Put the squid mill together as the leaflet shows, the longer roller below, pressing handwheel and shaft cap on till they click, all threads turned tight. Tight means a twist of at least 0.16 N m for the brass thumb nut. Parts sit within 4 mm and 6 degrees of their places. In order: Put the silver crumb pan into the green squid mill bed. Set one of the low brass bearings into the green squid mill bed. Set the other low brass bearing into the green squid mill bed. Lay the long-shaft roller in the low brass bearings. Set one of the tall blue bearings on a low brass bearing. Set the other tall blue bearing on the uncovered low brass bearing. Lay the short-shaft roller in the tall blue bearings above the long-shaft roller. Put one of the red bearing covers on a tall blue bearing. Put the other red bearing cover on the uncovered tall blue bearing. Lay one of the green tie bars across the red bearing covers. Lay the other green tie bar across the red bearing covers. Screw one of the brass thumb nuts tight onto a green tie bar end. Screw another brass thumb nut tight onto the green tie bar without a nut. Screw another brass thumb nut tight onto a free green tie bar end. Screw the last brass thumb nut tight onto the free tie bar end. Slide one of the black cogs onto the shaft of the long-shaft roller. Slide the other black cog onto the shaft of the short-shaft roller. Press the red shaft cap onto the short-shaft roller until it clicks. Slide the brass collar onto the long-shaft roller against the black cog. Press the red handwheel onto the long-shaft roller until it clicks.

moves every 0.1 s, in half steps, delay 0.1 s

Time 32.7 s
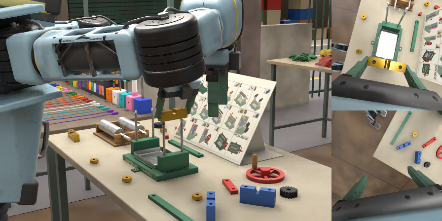C513 R528562504500600500528500596110e501522433 L504592611480591537587500548092e445529621

L500518500
L500514500
L500506500
hold
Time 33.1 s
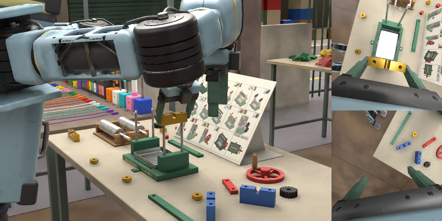C513 R528562504500600500528500596110e501522433 L504594611479591537588500548092e445532621

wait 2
L500504500
L500500500
hold
L502500501
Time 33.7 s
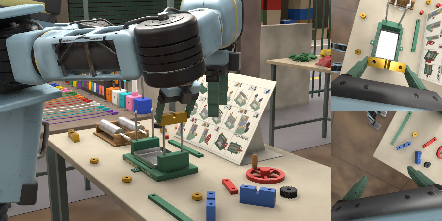C513 R528562504500600500528500596110e501522433 L504594611479591537588501548092e446532621

L500500502
L497500503
L498500499
L497502497
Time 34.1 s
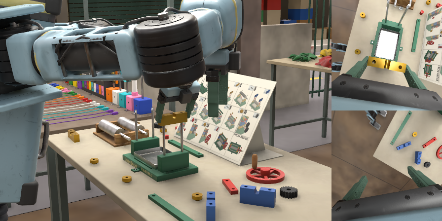C513 R528562504500600500528500596110e501522433 L503594611480591537587500549092e445532622

L501502496
L504502499
hold
L500496502
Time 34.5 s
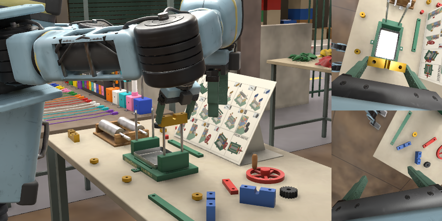C513 R528562504500600500528500596110e501522433 L504595611479591537588500548092e445532621

L499498502
L500500502
hold
L500500500
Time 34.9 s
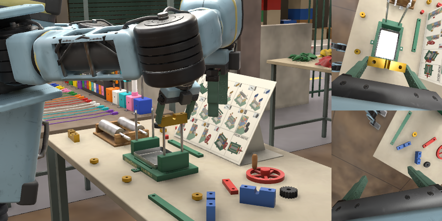C513 R528562504500600500528500596110e501522433 L504595611479591537587500548092e445532621

hold
hold
L501514498
L501532498
L501550498
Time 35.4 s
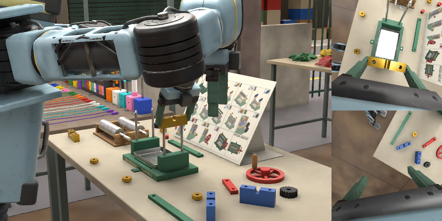C513 R528562504500600500528500596110e501522433 L504598611480591537587500548092e445533621

L500556500e502528485
L500562498e502530483
L500560498e503532481
L501550498e502530485
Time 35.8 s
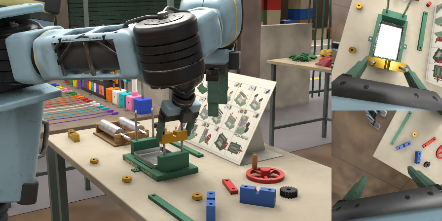C513 R528562504500600500528500596110e501522433 L503611611479591537587500549092e446539618

L502530500e501518489
L500520498e502512491
L500516498e500510492
L500508498e501506496
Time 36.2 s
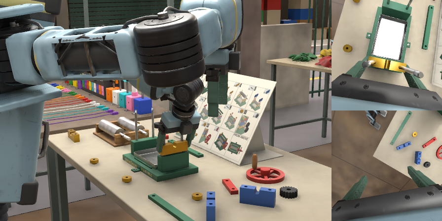C513 R528562504500600500528500596110e501522433 L503618611479591537587500549092e446544615

Le501500498
hold
L502500500
hold
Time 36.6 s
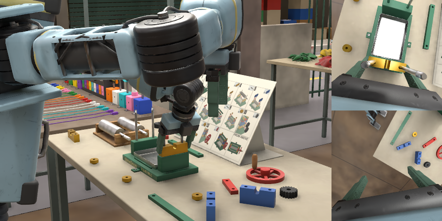C513 R528562504500600500528500596110e501522433 L503619611479591537587500549092e446545615

hold
L500498500500500500500
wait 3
L500500500500500500514
hold
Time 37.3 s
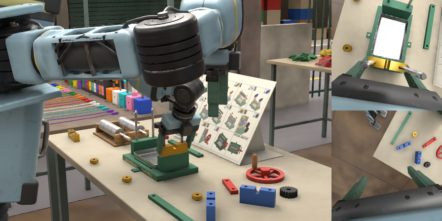C513 R528562504500600500528500596110e501522433 L503619611479591536587501549092e446545615

hold
hold
L500500500
L500488500
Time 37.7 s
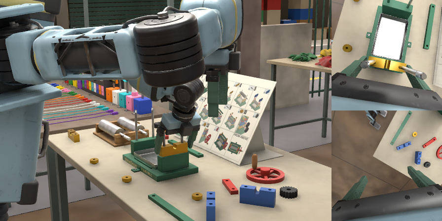C513 R528562504500600500528500596110e501522433 L503619611479591536587501549106e446545614

L500472500
L500448500
L500426500501500498500
L499412502500492492500
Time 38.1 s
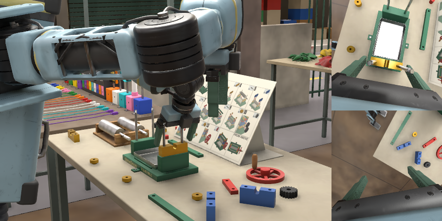C513 R528562504500600500528500596110e501522433 L503611610479591537587501548106e446542617

L495406505497484486504e485442547
L482412519494478483500e471444567
L465422535493474481500e455452583
L447450554492472483500
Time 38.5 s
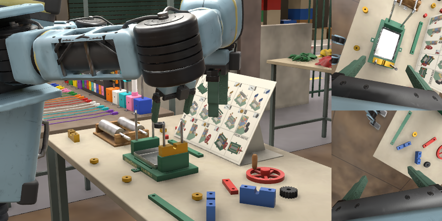C513 R528562504500600500528500596110e501522433 L501591613485594532580492559110e442530627

L434478566490470486500
L425506570489468488500
L424518568490468492500
L424526566490466494500e418512568
